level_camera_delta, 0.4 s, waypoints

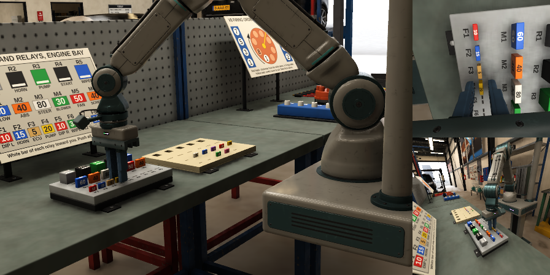R -219 342 1153, 1 100 0, -79 1 61, 20. Base. Camera 1247, -1 22 98, 100 4 0

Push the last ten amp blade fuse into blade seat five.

R510476514 B500500500
